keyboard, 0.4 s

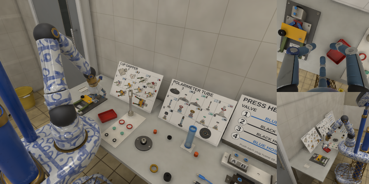R -271 698 936, 4 95 31, 67 20 -71, 44, tips 0 -30 146, 26 15 146, -26 15 146. Base. Camera 1631, 1 57 82, 100 -2 0

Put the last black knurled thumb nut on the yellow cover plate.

> d91 r17 s59 k2 q5 l6 x1
